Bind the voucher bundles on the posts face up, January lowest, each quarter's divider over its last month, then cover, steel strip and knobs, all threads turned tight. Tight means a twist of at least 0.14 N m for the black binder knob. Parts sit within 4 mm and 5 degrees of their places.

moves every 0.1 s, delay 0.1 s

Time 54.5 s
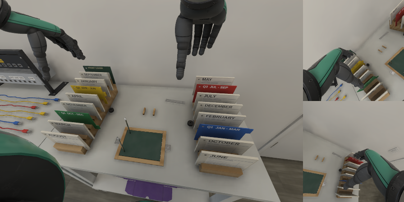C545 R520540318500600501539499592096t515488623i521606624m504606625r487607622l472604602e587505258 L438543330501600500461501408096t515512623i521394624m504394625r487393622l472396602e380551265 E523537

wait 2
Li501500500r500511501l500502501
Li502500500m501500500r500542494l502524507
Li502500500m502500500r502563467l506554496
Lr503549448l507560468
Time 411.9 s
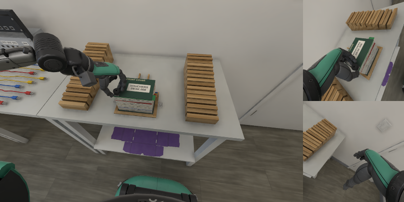C554 R615556299500600501514499599096t515488623i521606624m504606625r487607622l472604602e627538197 L467589325500600499439499421029t516475625i523432625m506432626r490460566l479461560e380530263 E508545

L501499501501446501500e523491538
L501497501501445501500t499498500i500501500m500502500
L500501500500445501500t499494500i500505500m500505500
L500500501501446501500m500505500e543489546
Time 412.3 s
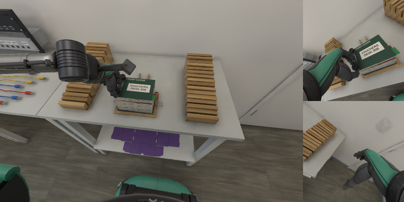C554 R615556299500600501514499599096t515488623i521606624m504606625r487607622l472604602e627538197 L468588325501600500509499400028t515475625i523432625m506432626r490460566l479461560e388528276 E508545

L501500501500446501500t500495500i500505500m500501500
L501500500499446502500t501498499i500501500m500502499e548485535
L500500499499461502500t502490497i499503499m500505498r500500499l500500499e537482522
L500499499500482502500t503484494i499507497m500510496r500500497l500500497
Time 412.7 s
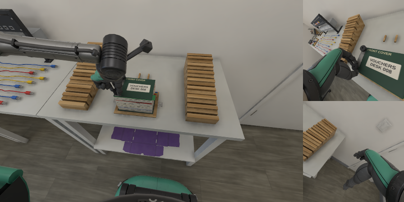C554 R615556299500600501514499599096t515488623i521606624m504606625r487607622l472604602e627538197 L468588325502600500576499435021t514471625i524436626m506434626r490460566l479461560e405523292 E508545

Lt503480494i499509497m500511496
Lr500500497l501499497
Lt503481494i498510497m499511496r500500497
L499499500499515500500t504473489i497514495m499515493l501499498
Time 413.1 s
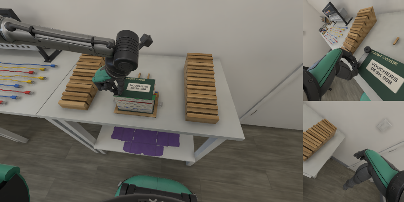C554 R615556299500600501514499599096t515488623i521606624m504606625r487607622l472604602e627538197 L468588325500600500585500448018t515469624i524437625m507436625r490460563l479460556e410520294 E508545

L499499500499536500500t504471488r500500497l500500498
L499499499499550499500i498515495m499516493l500500498e460502471
L499500499500553499500m499515494r500499497l500500498
L499500499500554499500
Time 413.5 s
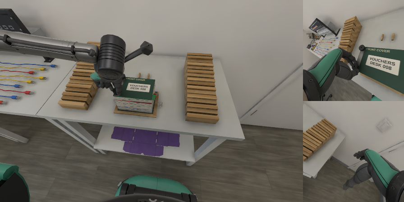C554 R615556299500600501514499599096t515488623i521606624m504606625r487607622l472604602e626538197 L468588325500600499556499417017t516469624i523437625m506437625r490460559l479460554e400520288 E508545

L500500500500554500500t501471488r500499498l500499498e458516454
L500500500500553500500
L500500500499551499500
L500500500499549499500t500471488r500498499l500499499
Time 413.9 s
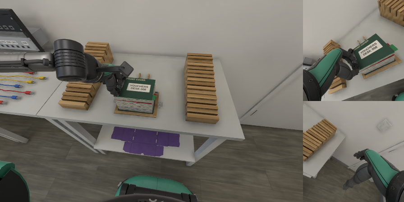C554 R615556299500600501514499599096t515488623i521606624m504606625r487607622l472604602e627538197 L467588325499600500482500402017t517469624i524437625m505437625r490459557l478459551e384527270 E508545

L500500500500546499500
L500500500500544499500
L500500501500543499500
L501501501500544500500
